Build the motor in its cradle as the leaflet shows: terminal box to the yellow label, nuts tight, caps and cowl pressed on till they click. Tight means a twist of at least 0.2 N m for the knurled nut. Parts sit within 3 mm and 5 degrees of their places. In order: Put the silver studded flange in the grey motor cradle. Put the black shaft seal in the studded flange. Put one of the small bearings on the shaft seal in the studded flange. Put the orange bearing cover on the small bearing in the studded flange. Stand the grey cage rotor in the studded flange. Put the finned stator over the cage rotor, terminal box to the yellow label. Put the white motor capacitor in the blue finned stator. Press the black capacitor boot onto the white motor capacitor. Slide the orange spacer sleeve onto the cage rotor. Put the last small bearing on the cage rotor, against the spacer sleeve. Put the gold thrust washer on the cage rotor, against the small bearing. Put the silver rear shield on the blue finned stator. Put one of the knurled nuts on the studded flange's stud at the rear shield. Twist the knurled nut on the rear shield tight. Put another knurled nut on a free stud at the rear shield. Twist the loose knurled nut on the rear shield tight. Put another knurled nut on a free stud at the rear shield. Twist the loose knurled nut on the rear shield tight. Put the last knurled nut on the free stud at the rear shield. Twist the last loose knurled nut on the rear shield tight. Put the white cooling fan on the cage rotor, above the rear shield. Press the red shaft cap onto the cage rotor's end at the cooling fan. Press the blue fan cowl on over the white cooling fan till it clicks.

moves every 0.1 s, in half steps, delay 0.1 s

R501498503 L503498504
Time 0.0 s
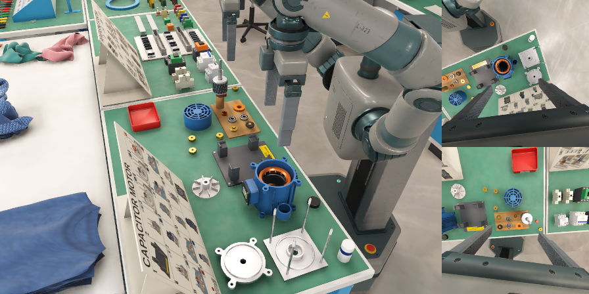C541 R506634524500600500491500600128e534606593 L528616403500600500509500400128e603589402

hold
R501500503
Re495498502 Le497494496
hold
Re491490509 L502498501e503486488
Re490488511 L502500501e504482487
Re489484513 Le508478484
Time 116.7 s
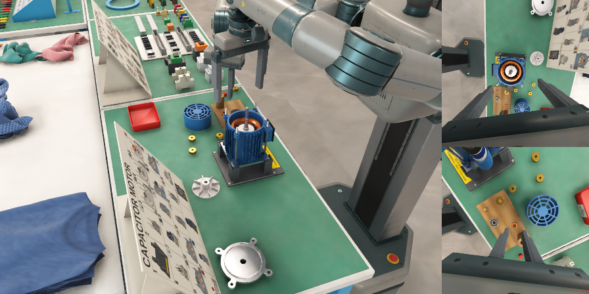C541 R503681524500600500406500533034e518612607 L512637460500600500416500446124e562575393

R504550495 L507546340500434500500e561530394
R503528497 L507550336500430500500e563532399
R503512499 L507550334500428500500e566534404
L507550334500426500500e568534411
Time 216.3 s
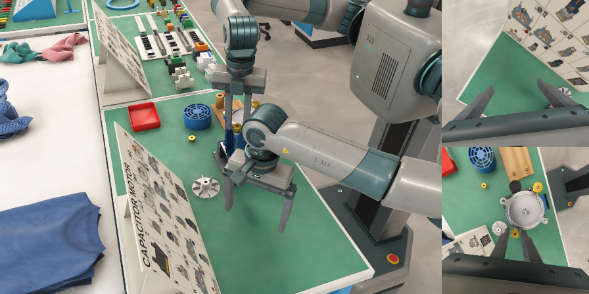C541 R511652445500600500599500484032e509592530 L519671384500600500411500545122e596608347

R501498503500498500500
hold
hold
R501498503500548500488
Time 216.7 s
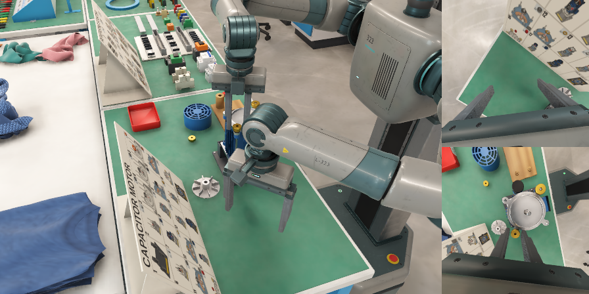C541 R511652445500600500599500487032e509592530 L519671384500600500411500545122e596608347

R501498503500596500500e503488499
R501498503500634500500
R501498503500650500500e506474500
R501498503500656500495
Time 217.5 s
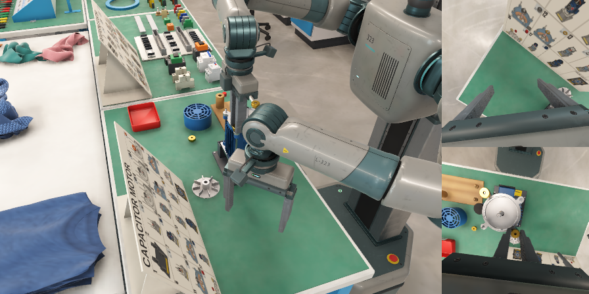C541 R511652445500600500523500403024e511587531 L519671384500600500411500545122e596608347

R501498504502658501500
R501498504502658501500e515464492
R501498504502660501500
R501498504502660501500
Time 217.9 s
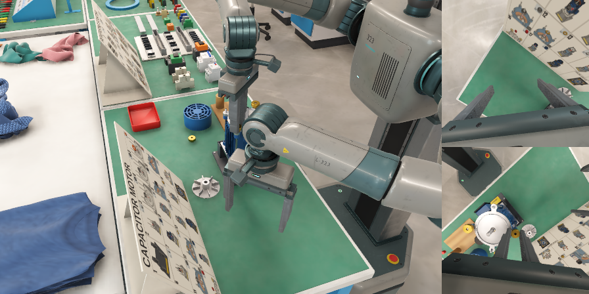C541 R511652445500600499442500419024e512581531 L519671384500600500411500545122e596608347

R501498504502662501500e518462489
R501498504502664501500
R503498505502666501500e523456487
R503496505502666501500
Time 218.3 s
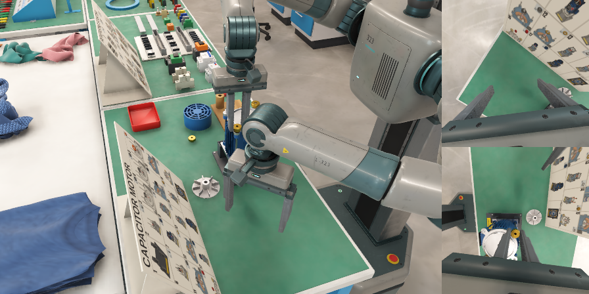C541 R511652445500600500400500492024e515575530 L519671384500600500411500545122e596608347

R503496505500666500500e526454485
R503496505500666500500
R503496505500666500500e532452481
R503496505500666500500
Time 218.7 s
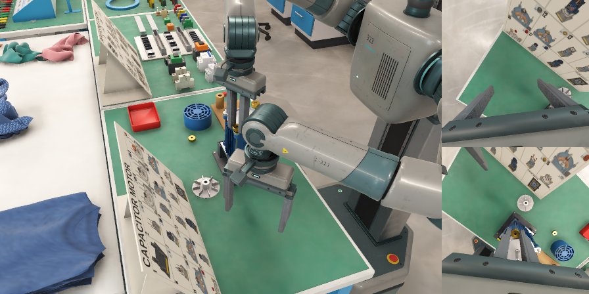C541 R511652445500600500432500573024e519568529 L519671384500600500411500545122e596608347

R503496505500666500500e538450475
R503496505500666500500
R503496505500666500500e544450468
R503496505500666500500
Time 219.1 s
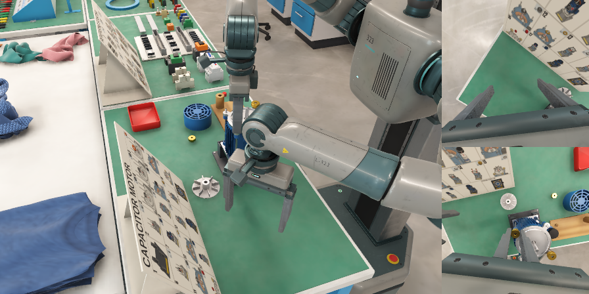C541 R511652445500600500514500599024e524560526 L519671384500600500411500545122e596608347

R503496503502668501500e551452460
R503496503502644501500
R503496503502598501500
hold
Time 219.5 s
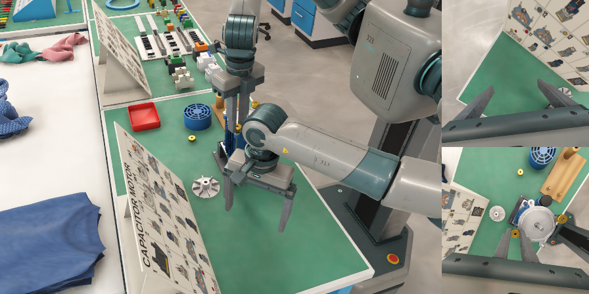C541 R511652445500600500585500552024e532552522 L519671384500600500411500545122e596608347

hold
hold
hold
hold
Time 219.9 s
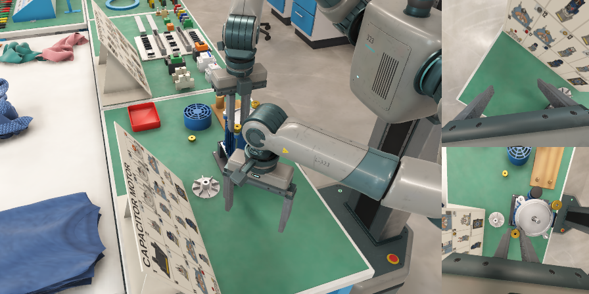C541 R511652445500600500595500532024e534550520 L519671384500600500411500545122e596608347

R503496503500450500515e454546523
R503496503500400500508
R499498504500360500500
R496500505500344500500
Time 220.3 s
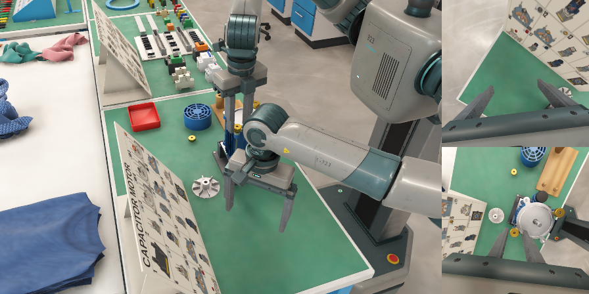C541 R511652445500600500581500558031e530554523 L520670384499600500411499545122e596608347

R499498504500338500500
R501498503500336500500e456562517
R501498503500336500500
R501498503500336500500e468554508
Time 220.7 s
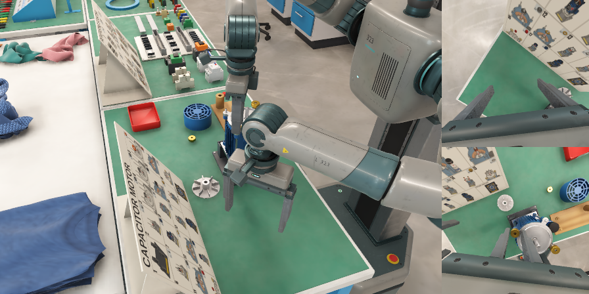C541 R511652445500600500508500600032e521564528 L519671384500600500411500545122e596608347

R501500503500336500500
R501500503500334500500e475550504
R501498503500334500500
R501498503500334500500e480546502
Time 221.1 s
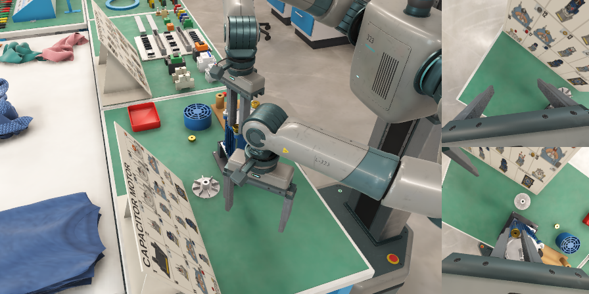C541 R511652445500600500428500569032e516572530 L519671384500600500411500545122e596608347

R501498503500336500500
R501498503500336500500e484542499
R501498503500338500500
R501498503500340500500
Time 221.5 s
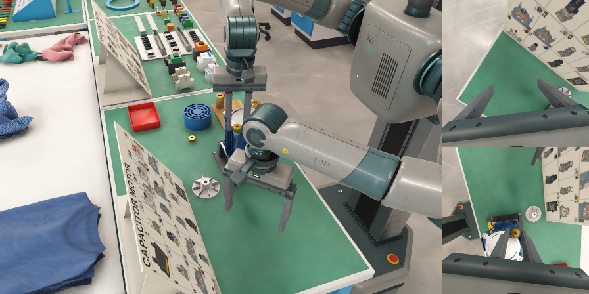C541 R511652445500600500401500487032e513579531 L519671384500600500411500545122e596608347

R501498503500340500500e487540496
R501500503500342500500
R501498503500346500500e494524494
R501500503500350500500e497514497
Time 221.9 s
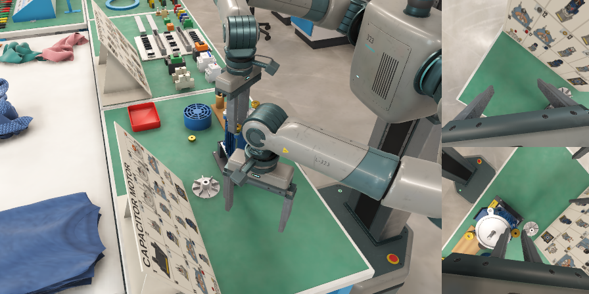C541 R511652445500600500445500417032e511585531 L519671384500600500411500545122e596608347

R501498503499350502500
R501498503498348499500
R503498503498346499500e492528497
R501498504500344500500
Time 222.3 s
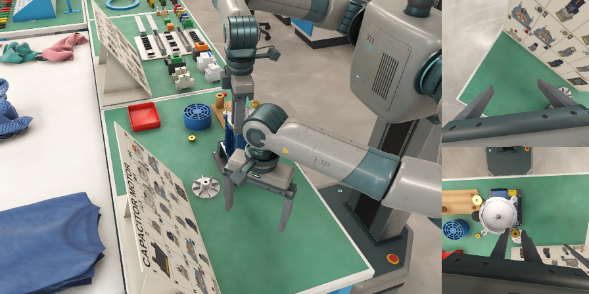C541 R511652445500600500523500403032e510587530 L520671384500600500411500545122e596608347

R501498503500344500500
R501498503500342500500e494530492
R501498503500356500500
R501498503500398500500
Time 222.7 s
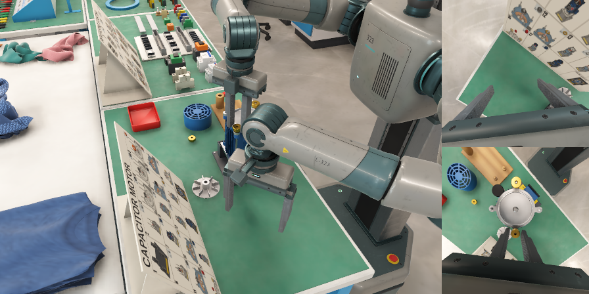C541 R511652445500600500588500452032e509592530 L519671384500600500411500545122e596608347

hold
hold
hold
hold
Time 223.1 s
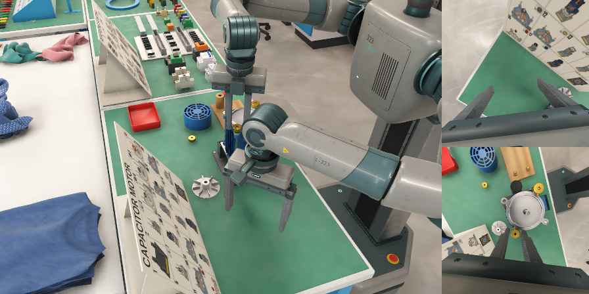C541 R511652445500600501599500484032e509594530 L519671384500600500411500545122e596608347

hold
R501498503498548499488e501492503
R501498503498596499500
R501498503499634502500
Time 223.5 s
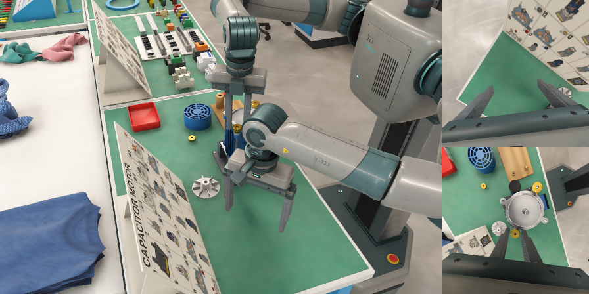C541 R511652445500600500597500474024e509594530 L519671384500600500411500545122e596608347

R501498503500650500500e506476500
R501498503500656500500
R501498503500658500495
R501498504500658500500e507474498
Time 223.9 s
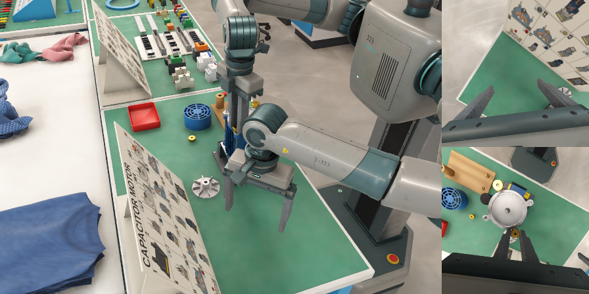C541 R511652445500600500549500413024e510590530 L519671384500600500411500545122e596608347

R501498504500658500500
R501498504502658501500e510470495
R501498504502658501500
R501496504502658501500e513466494
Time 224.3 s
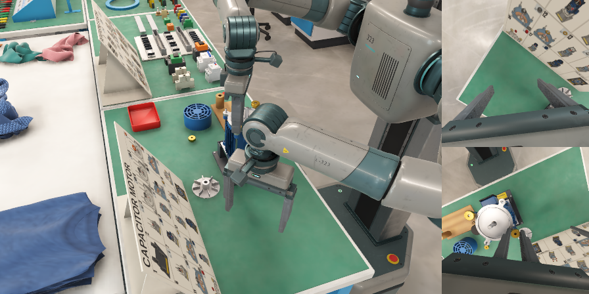C541 R511652445500600500467500406024e511586531 L519671384500600500411500545122e596608347

R501496504502658501500
R501496504502658501500e515464492
R501496504502660501500
R501496504502660501500e520460492
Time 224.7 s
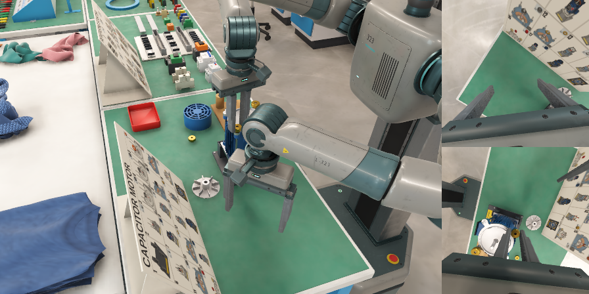C541 R511652445500600500407500462024e513580531 L519671384500600500411500545122e596608347

R503496505500662500500
R503496505500664500500e523456489
R503496505500666500500
R503496505502666501500e527454484
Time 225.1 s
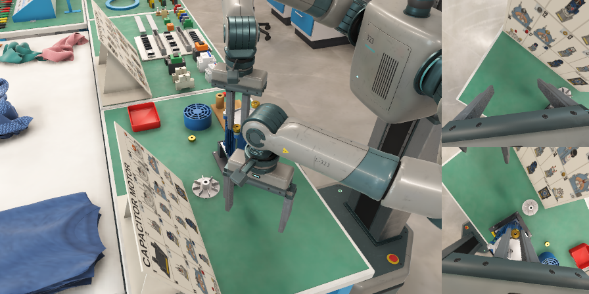C541 R511652445500600500412500547024e516574530 L519671384500600500411500545122e596608347

R503496505502666501500
R503496505502666501500e532452479
R503496505500666500500
R503496505500666500500e537450477
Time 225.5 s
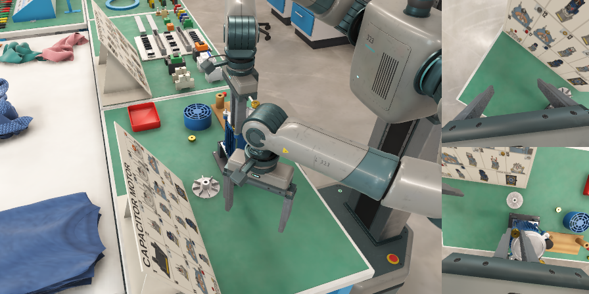C541 R511652445500600500482500598024e520566528 L519671384500600500411500545122e596608347

R503496505500666500500
R503496505500666500500e544450470
R503496503502666501500
R503496503502648501500e545456467
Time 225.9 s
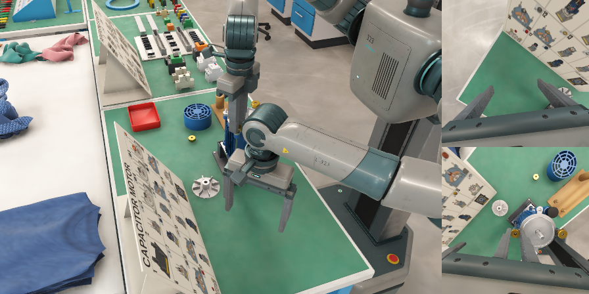C541 R511652445500600500565500576024e526558526 L519671384500600500411500545122e596608347

R503496503502602501500
R503496503500556500500
hold
hold
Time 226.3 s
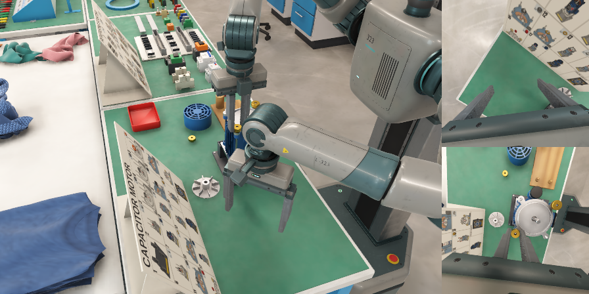C541 R511652445500600500595500531024e531552522 L519671384500600500411500545122e596608347

hold
hold
R503496503500450500514
R503496503500400500508e468536515
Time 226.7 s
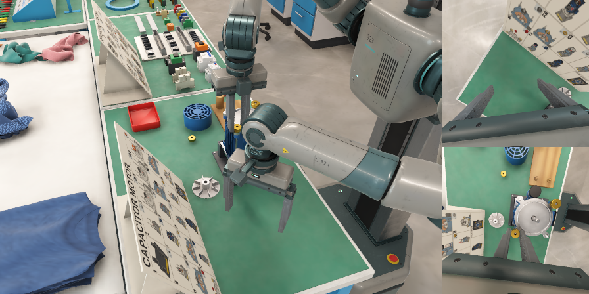C541 R511652445500600500595500530024e532552522 L519671384500600500411500545122e596608347

R501496503500358500500
R499498504500342500500e453556520
R499500504500338500500
R499498504500336500500e456558517
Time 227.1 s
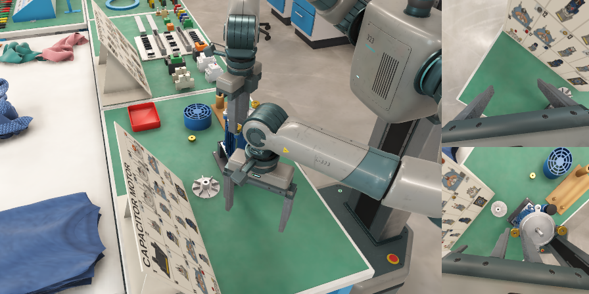C541 R511652445500600500552500585032e526557525 L519671384500600500411500545122e596608347

R501498503500334500500
R501498503500334500500e465556511
R503498503500334500500
R501498503500334500500e473552506
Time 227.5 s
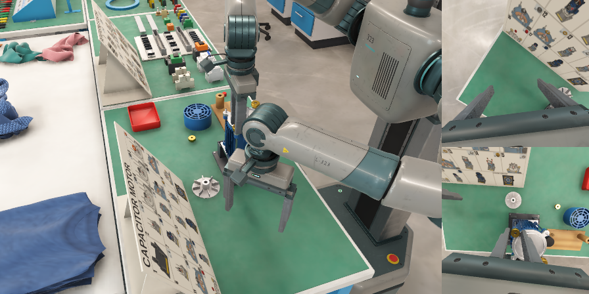C541 R511652445500600500466500594032e520566528 L519671384500600500411500545122e596608347

R501498503500334500500
R501498503500334500500e478548503
R501500503500336500500
R501500503500338500500e481544500
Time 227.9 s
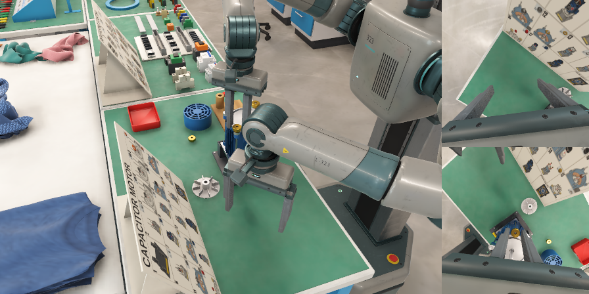C541 R511652445500600500405500533032e516574530 L519671384500600500411500545122e596608347

R501498503500340500500
R501498503500342500500e485538499
R501498503500342500500
R501498503500342500500
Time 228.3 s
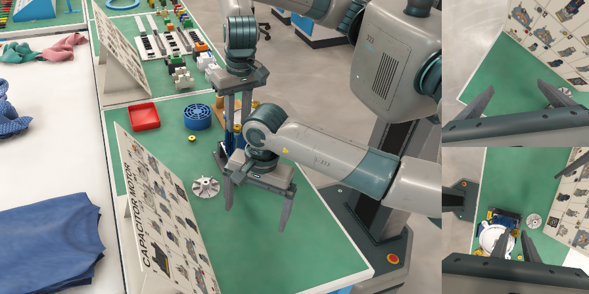C541 R511652445500600500414500449032e513580531 L519671384500600500411500545122e596608347

R501498503500342500500e488538498
R501498503500342500500
R501500503500342500500e491534497
R503498503500342500500
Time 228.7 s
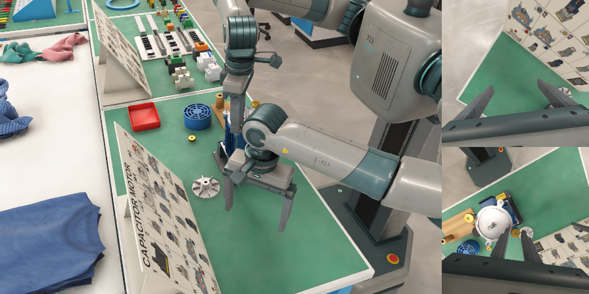C541 R511652445500600500482500402032e511585530 L519671384500600500411500545122e596608347

R503498503498342499500e492530497
R501498503498342499500
R501498503498342499500e494524498
R501500503500342500500
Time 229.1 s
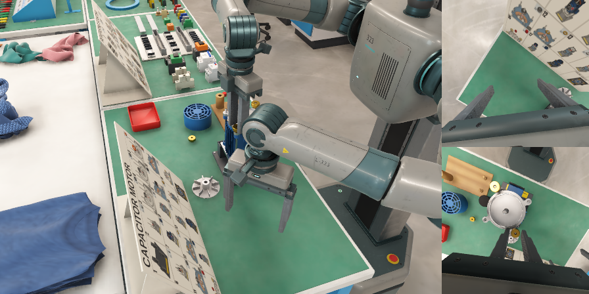C541 R511652445500600500562500421032e510590530 L519671384500600500411500545122e596608347

R501498503500360500500
R501498503500402500500
hold
hold
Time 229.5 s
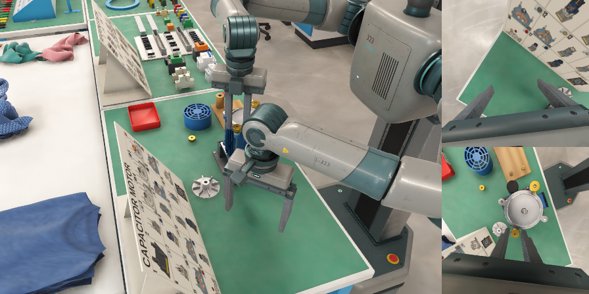C541 R511652445500600500598500479032e509594530 L519671384500600500411500545122e596608347

hold
hold
hold
R501498503500548500488e503492499
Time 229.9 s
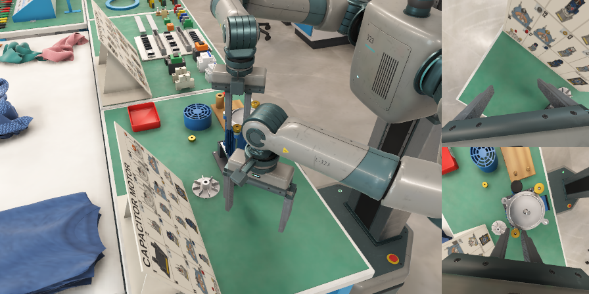C541 R511652445500600500599500485032e509594530 L519671384500600500411500545122e596608347

R501498503500596500500
R501498503499634502500
R503498503499650502500e506476502
R503498503500654500500
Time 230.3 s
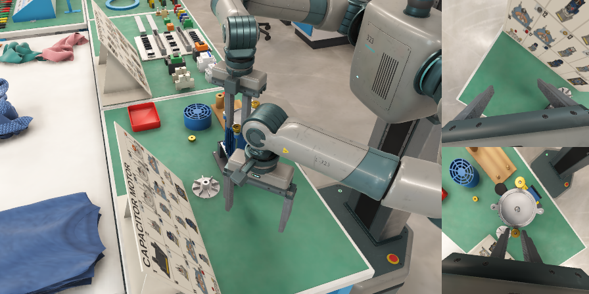C541 R511652445500600500581500441032e509592530 L519671384500600500411500545122e596608347

R501498503500658500500
R501498504500658500500e507476498
R501498504500658500500
R501498504499658502495e511466499
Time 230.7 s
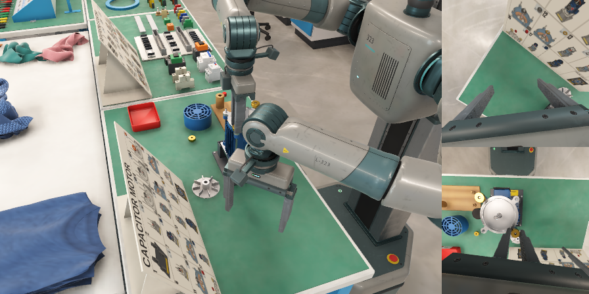C541 R511652445500600500509500400024e510589530 L519671384500600500411500545122e596608347

R501498504500658500500
R501498504500658500500
R501498504500658500500e512468496
R501498504502660501500
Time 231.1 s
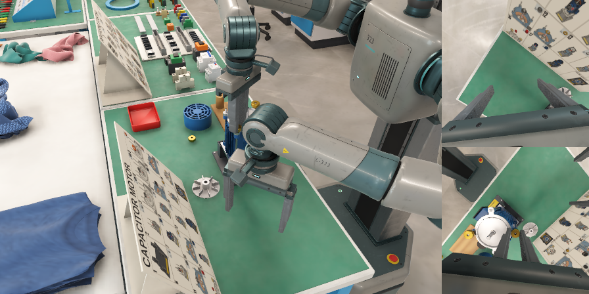C541 R511652445500600500431500427024e512584531 L519671384500600500411500545122e596608347

R501498504502660501500e518460491
R501498504502660501500
R503498505502662501500e518462489
R503498505502664501500
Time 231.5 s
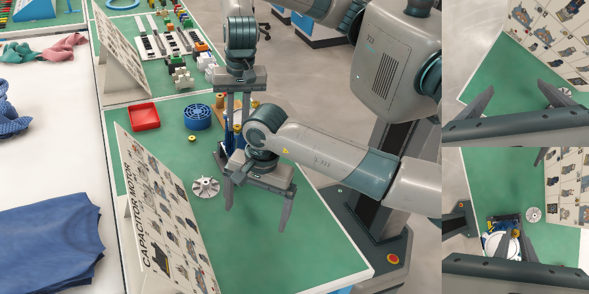C541 R511652445500600500400500505024e514578530 L519671384500600500411500545122e596608347

R503498505502664501500e523458489
R503498505500666500500
R503498505500666500500e528452484
R503498505500666500500
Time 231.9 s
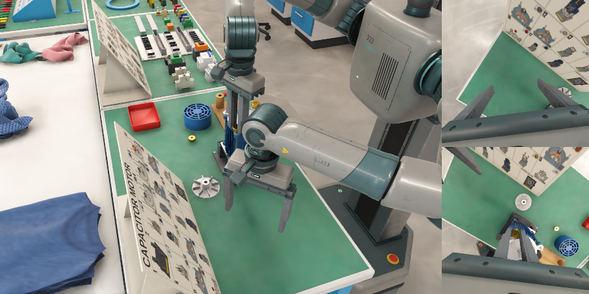C541 R511652445500600500441500581024e517571530 L519671384500600500411500545122e596608347

R503496505500666500500e532452479
R503496505502666501500
R503496505500666500500e539452473
R503496505500666500500
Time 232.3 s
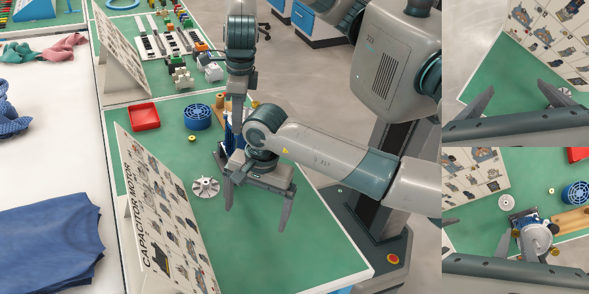C541 R511652445500600500526500597024e522563528 L519671384500600500411500545122e596608347

R503496503500666500500e547450467
R503496503500648500500
R503496503502602501500
R503496503502556501500
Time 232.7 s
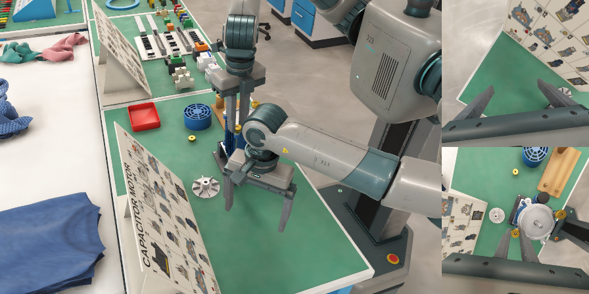C541 R511652445500600500590500544024e529555524 L519671384500600500411500545122e596608347

hold
hold
hold
hold
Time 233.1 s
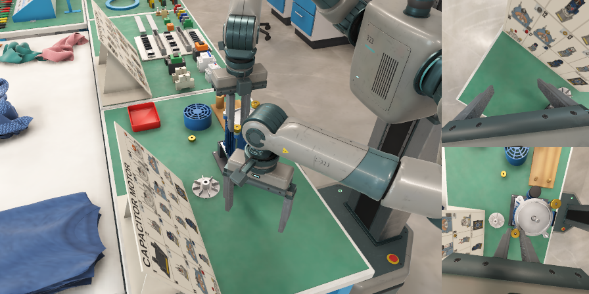C541 R511652445500600500596500529024e531553522 L519671384500600500411500545122e596608347

R503496503500450500515e481520506
R503496503500400500508
R503496503498358499500e454550523
R499500504498342499500
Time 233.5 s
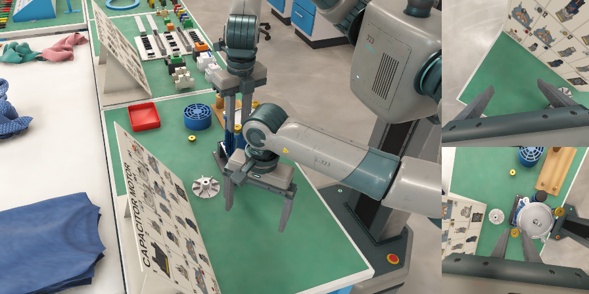C541 R511652445500600501583500555032e529554523 L520670384499600500411499545122e596608347

R499500504500336500500e456558519
R499500502500336500500
R501498503500334500500e463556511
R501498503500334500500
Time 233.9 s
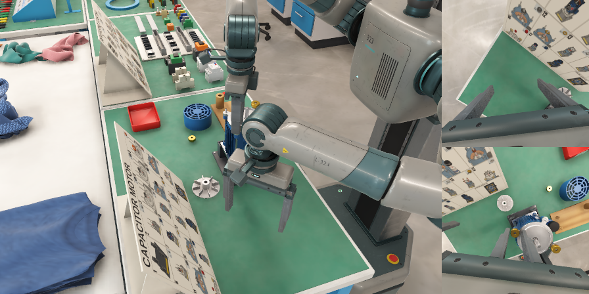C541 R511652445500600500511500599032e522562527 L519671384500600500411500545122e596608347

R501498503500334500500e470552507
R501498504500334500500
R501500503500334500500e474552502
R501498503500334500500
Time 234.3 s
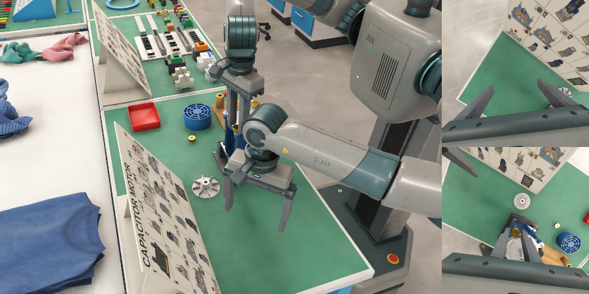C541 R511652445500600500429500570032e517570530 L519671384500600500411500545122e596608347

R501498503500336500500e479546499
R501498503500340500500
R501498503500342500500e484542497
R501498503499342502500
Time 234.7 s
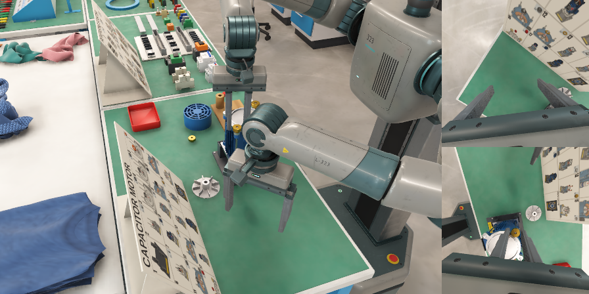C541 R511652445500600500401500490032e514578530 L519671384500600500411500545122e596608347

R501500503500342500500e488538498
R501498503500342500500
R501500503500342500500e489536494
R501498503500342500500
